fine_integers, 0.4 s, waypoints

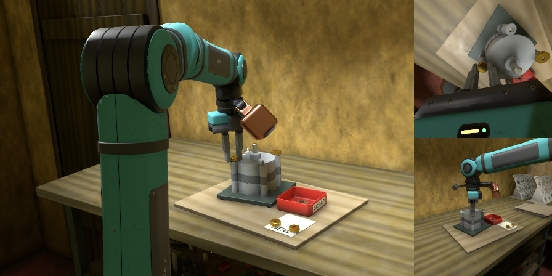R 677 179 124, 0 -1 -100, 75 -66 1, 21. Camera -375 -445 509, 80 54 -26, 54 -84 -7
67727,17892,12355,28561,12922,27,2053

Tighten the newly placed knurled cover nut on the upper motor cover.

67638,17949,12342,28711,12644,-5,3552
